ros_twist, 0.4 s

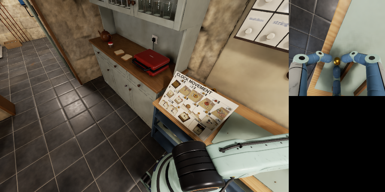R -423 -557 812, 0 1 -100, 100 -9 0, 26, tips 0 -21 133, 18 10 133, -18 10 133. Base. Camera 32 160 1529, 51 -42 -75, -64 -77 0

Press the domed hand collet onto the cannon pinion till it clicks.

twist: {linear: {x: 0.000, y: 0.000, z: 0.000}, angular: {x: 0.00, y: 0.00, z: 0.00}}
gripper: {position: 0.014}
thumb: {thumb_x: 0.000, thumb_y: 0.015, thumb_z: 0.000}
index: {index_x: -0.013, index_y: -0.004, index_z: 0.002}
middle: {middle_x: 0.013, middle_y: -0.005, middle_z: 0.000}
cmd_vel: {linear: {x: 0.000, y: 0.000}, angular: {z: 0.000}}
